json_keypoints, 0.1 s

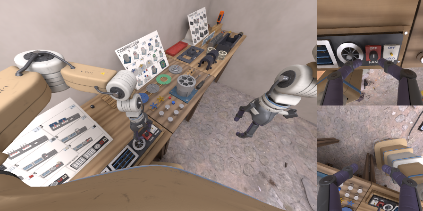R 297 -303 211, 0 0 -100, -98 21 0, 50, tips 0 -34 146, 0 33 146. L 283 89 83, -9 -14 -99, 83 -56 0, 34, tips 0 25 146, 0 -25 147. Base. Camera 91 4 608, 58 5 -81, 8 -100 0
{"right": {"points": [297.1, -303.9, 330.6, 331.2, -310.7, 210.5, 262.6, -296.1, 210.7], "thumb": [0.0, -33.8, 145.7], "index": [0.0, 33.0, 146.4]}, "left": {"points": [294.2, 105.4, 201.0, 305.7, 73.8, 82.7, 261.3, 104.2, 82.5], "thumb": [0.0, 25.5, 145.8], "index": [0.0, -24.9, 146.6]}, "base": [0.0, 0.0, 0.000]}

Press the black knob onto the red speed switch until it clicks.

{"right": {"points": [296.8, -303.1, 330.9, 331.2, -310.2, 210.8, 262.1, -295.5, 210.9], "thumb": [0.0, -34.0, 145.7], "index": [0.0, 33.3, 146.4]}, "left": {"points": [283.8, 114.1, 199.1, 294.9, 82.7, 80.7, 250.6, 113.1, 80.7], "thumb": [0.0, 25.4, 145.9], "index": [0.0, -24.5, 146.7]}}
